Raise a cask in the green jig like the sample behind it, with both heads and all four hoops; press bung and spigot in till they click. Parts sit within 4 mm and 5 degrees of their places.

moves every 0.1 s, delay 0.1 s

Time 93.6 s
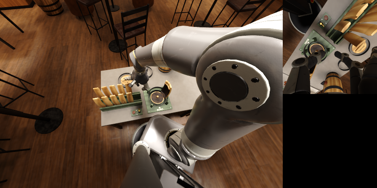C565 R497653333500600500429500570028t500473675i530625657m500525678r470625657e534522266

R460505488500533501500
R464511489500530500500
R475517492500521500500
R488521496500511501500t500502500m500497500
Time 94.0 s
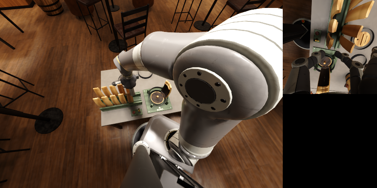C565 R479655328501600500472500596028t500473675i530625657m500525678r470625657e526524268

R496519498t500504500m500496500
R499516499500501501500m500496500
R501511500t500504500m500496500
R501506500t500504500m500496500
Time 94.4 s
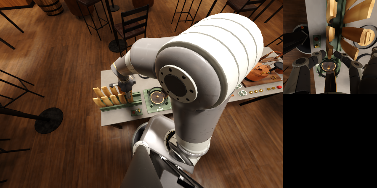C565 R475664326500600499482501598023t500476675i530625657m500522678r470625657e521527272

R501502500t500504500m500496500
Rt500504500m500496500
R500500500t500504500m500496500
Rt500504500m500496500
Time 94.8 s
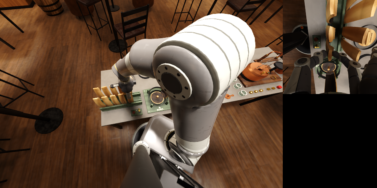C565 R476665327500600500482500598014t500480675i530625657m500517678r470625657e521527273

Rt500501500i500499501m500497499
Rt500506497i500495505m500488495r500495504
Rt500512495i500493506m500480491r500493506
Rt500514494i500493506m500478490r500493506
R500499500t500514494i500492506m500478490r500492506
